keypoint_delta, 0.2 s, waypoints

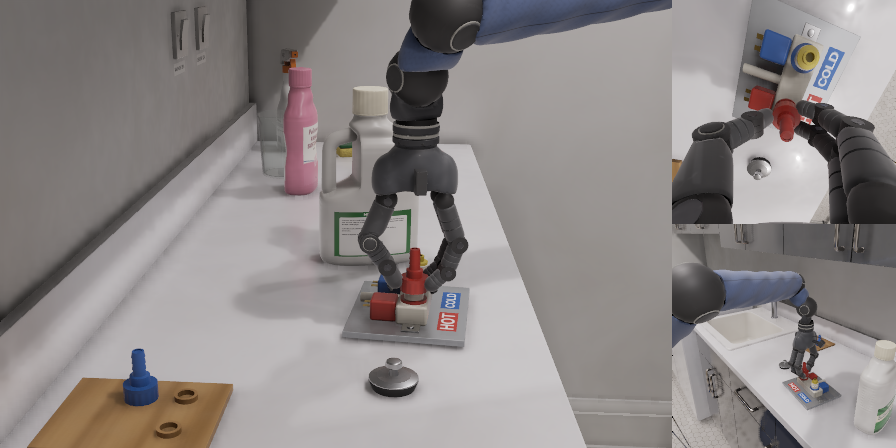R 103 391 1046, 1 100 0, 100 -1 8, 26, tips 0 -25 176, 15 25 178, -15 24 178. Base. Camera 469, 0 29 96, 100 0 0

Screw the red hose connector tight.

R500499500518499515484499486t500526488i500478492m500477491 B500500500
